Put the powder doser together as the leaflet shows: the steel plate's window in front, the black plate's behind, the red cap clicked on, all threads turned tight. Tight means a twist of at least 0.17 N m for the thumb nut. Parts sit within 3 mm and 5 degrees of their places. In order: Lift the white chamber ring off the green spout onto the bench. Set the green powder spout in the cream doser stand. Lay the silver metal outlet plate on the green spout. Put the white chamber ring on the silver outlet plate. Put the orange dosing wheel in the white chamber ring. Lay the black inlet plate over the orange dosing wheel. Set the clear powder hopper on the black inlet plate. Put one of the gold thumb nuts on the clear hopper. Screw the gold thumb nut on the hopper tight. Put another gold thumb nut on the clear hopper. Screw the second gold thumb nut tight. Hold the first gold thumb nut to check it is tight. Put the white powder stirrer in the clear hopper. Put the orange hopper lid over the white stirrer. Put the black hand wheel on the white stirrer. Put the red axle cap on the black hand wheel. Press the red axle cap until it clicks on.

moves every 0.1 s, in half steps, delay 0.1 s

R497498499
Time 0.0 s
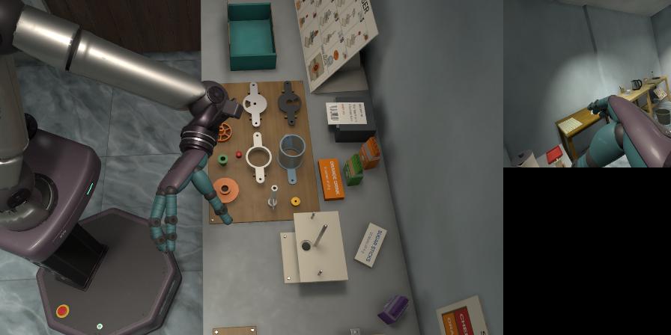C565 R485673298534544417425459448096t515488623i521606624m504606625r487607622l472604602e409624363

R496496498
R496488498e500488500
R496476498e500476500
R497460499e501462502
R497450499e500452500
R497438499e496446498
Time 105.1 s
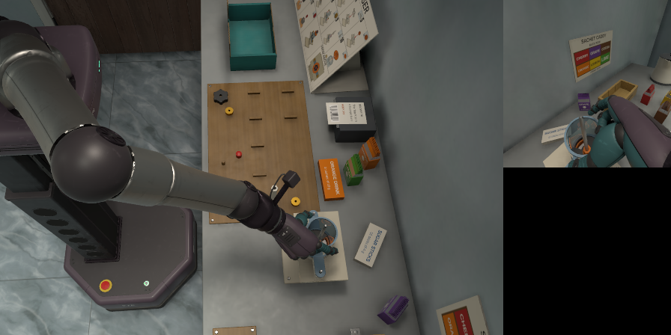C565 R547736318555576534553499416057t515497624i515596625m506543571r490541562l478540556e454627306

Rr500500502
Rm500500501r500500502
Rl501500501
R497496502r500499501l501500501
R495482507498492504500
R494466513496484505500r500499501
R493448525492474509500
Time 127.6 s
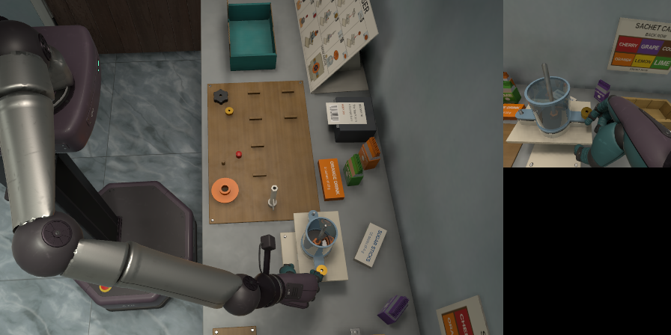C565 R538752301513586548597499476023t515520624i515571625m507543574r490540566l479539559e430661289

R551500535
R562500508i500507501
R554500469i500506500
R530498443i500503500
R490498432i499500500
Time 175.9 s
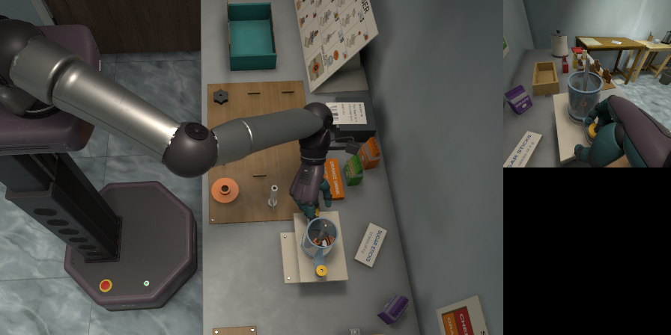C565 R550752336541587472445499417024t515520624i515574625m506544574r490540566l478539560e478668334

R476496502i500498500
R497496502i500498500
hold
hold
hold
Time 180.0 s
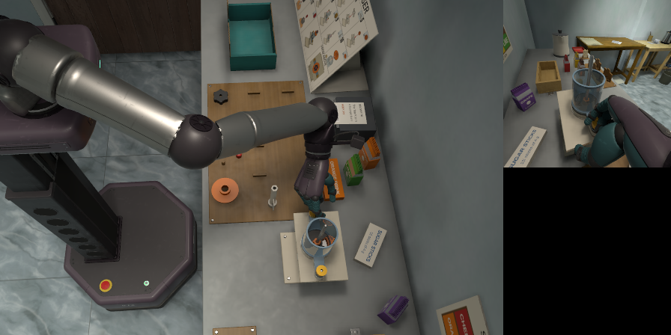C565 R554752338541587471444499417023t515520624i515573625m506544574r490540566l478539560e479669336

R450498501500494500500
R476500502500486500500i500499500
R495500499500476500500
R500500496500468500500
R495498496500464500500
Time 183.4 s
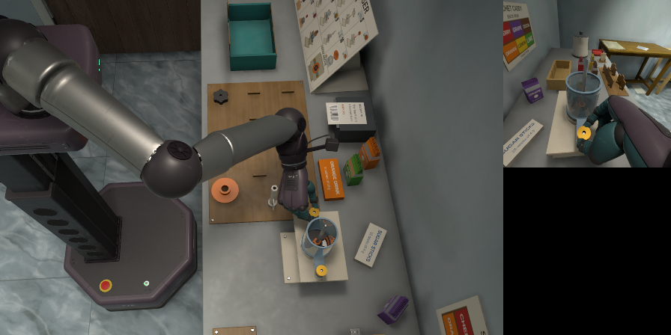C565 R546752336546587482465499406008t515530624i515562625m507544566r490541559l479540554e472664322

R500498504500538500500
R500498504500538500500
R499498503500538500500m500501499r499501499l500501499
R499498503500538500500
R499498503500538500500
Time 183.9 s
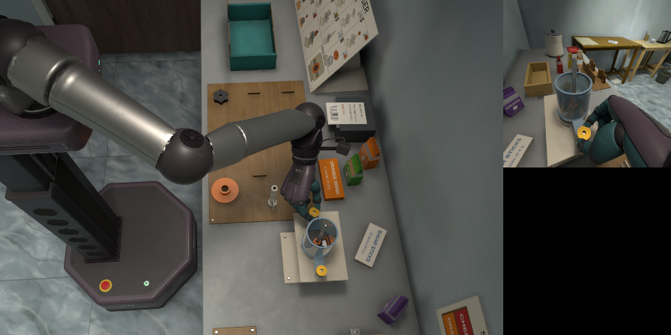C565 R546752336540587471443499418008t515531624i515562625m507544563r490541557l478541552e477668330

R499498503500538500500r500501499l500500499
R500498504499538498500
R502498503499538498500
R501498502500538500500
R501498502500534500500
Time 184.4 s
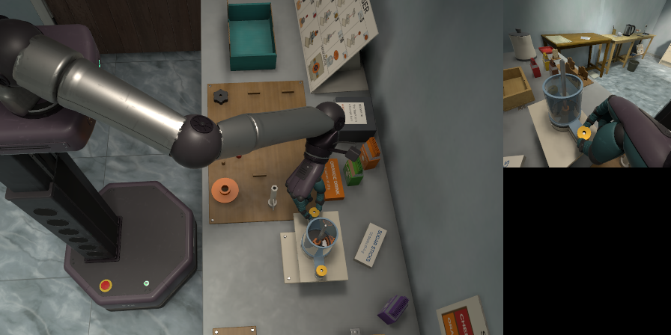C565 R546752337529586459420499440008t514531624i515562625m507545563r490543556l478542551e480672340

R499498503500524500500
hold
hold
hold
Rt504525491i505474489
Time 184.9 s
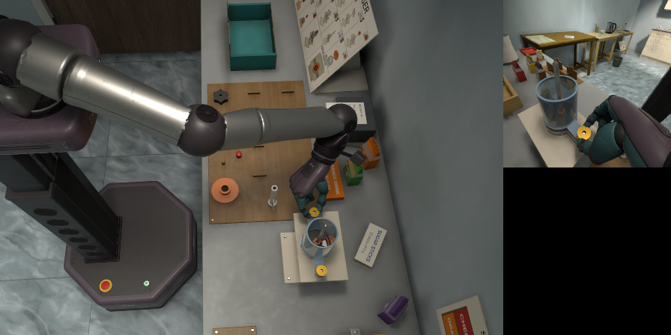C565 R546752337523587456413499451008t514531624i515562625m507545563r490543556l478542551e482675347

Rt501509498i501491498
Rt500499500i500501500
Rt500497500i500503500
Rt500495500i500505500
Rt500492500i500508500m500498503r500500503l501498504
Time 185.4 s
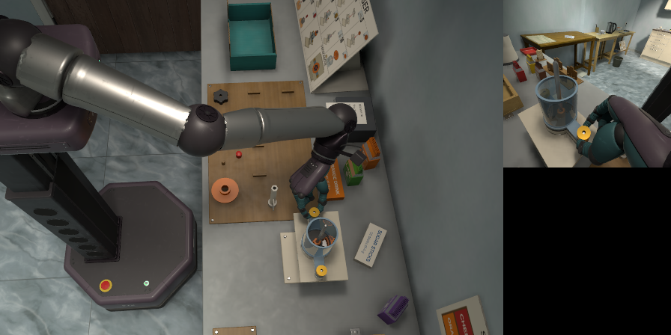C565 R546752337523587456413499451012t515528624i515565626m507545563r490543556l478542551e482675347

Rt500494500m500497505r500499504l500499503
Rt500497500i500503499m500499509r500498507l501498506
Rr500499504
Ri500499500m499501506r500500504l500500503
R497498499502498499500r500500502l500500502
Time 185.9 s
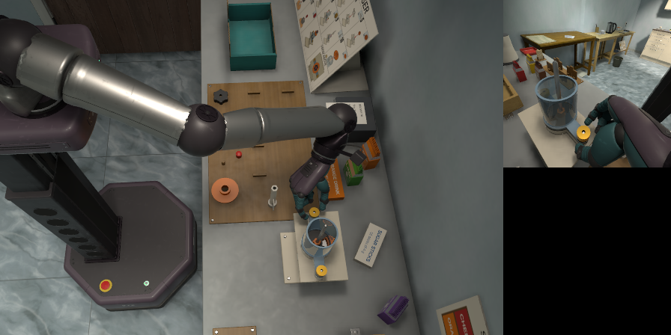C565 R546752337523587456413499451020t515522624i515571625m507543572r490541562l479539557e482675347

R496498498502490499500r500500502l500500502
R496498498500478500500r500500502
R495498496500468500500r500500502
R495498496500460500500r500499501l501500501
R495498496500458500500r500499501
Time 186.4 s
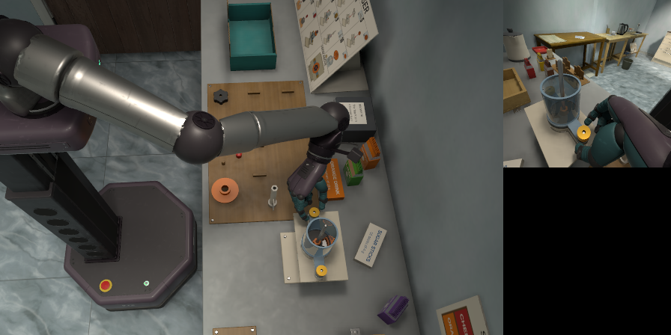C565 R546752337529587460420499440020t515522624i515571626m506543574r490541565l478539559e481673342

R495498496500456500500e481486447
R494500497500456500500
R495498496500456500500
R495498496499456498500
R496498498500456500500
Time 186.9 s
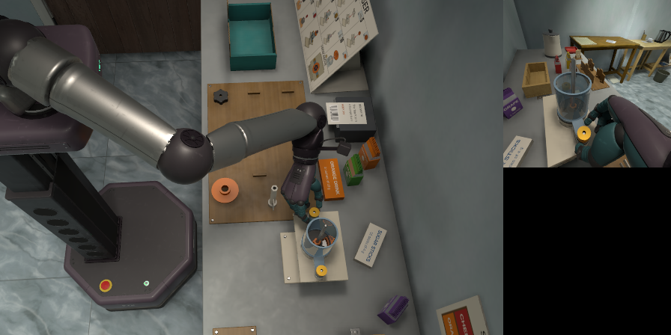C565 R546752336541587471444499417020t515522624i515571626m506543574r490540566l479539560e477669331

R495500496500458500500
R496498498502458499500
R496500498502462499500
R496498498500468500500
R496498498500478500500
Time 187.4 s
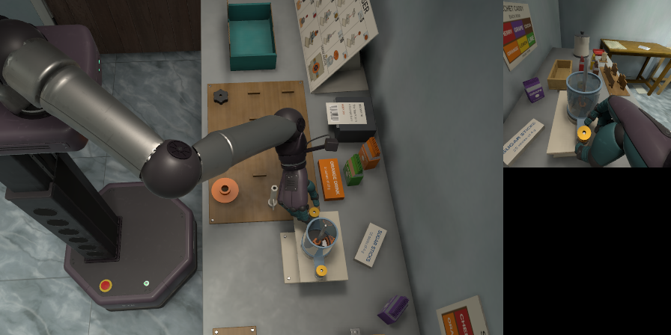C565 R546752336548587485471499404020t515522624i515571626m506543574r490540566l479539560e472664322

R497498499
hold
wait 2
Rt501504501i500494500
hold
Rt500504500i500494500
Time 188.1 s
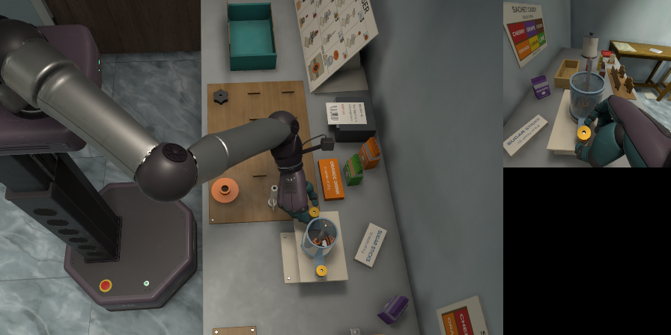C565 R546752336549587488478499402019t515523624i515571626m506543574r490540566l479539560e471662319

Rt500506500i500494500
Rt500506500i500494500
Rt500505500i500494500
Rt500506498i501492498
Rt501519493i503480492m500500498r500500498l500500498
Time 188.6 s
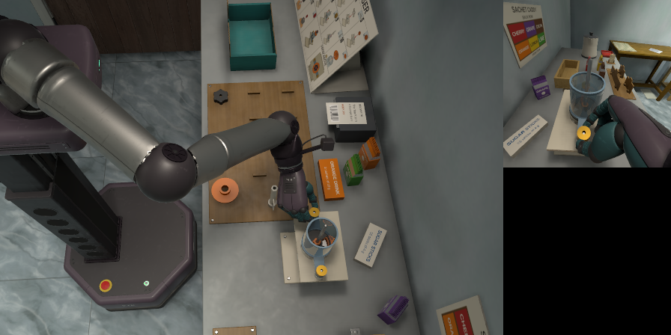C565 R546752336549587488478499402010t515529625i515564627m506543574r490540566l479539560e471662319

Rt503531487i506469485m501500497r500500497
Rt504534485i507466483l501500497
R498498501t504534485m500500497r500500497
Rm500500497r500500497l501500498
R498498501500502500500m500500497l500500498
R498498501500506500500m500500497r500500497l500500498
R498498501500512500500
R498498504500522500500m500500497r500501497l500501498
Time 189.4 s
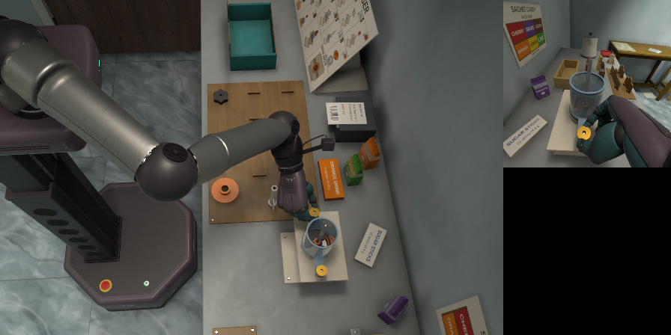C565 R546753336548587488477499403007t515530624i515562625m507544568r490540561l479540555e471662320

R498498504500530500500
R499498505500536500500m500500497r500501498l500501498
R499498505500538500500
R500498504500538500500m500501498r500501498l500501498e518530538
R500498504500538500500
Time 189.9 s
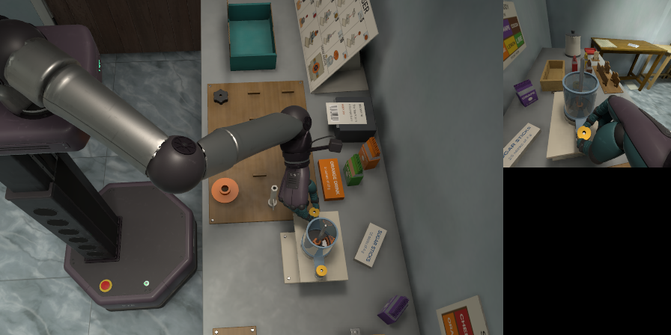C565 R546752336545587479460499408007t514531624i515562625m507544565r490541558l479541553e474665325

R499498503500538500500
R499498503500538500500i507466483m500501499r499502499
R499498503500538500500
R499498503500538500500
R500498504500536500500
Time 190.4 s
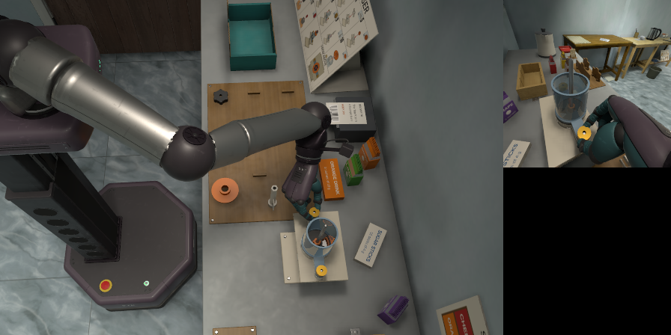C565 R546752336537587467433499425008t514531624i515562625m507545563r490543556l478542551e478670333

R500498504500536500500
R502498503500538500500
R501498502500536500500
R499498503500526500500
hold
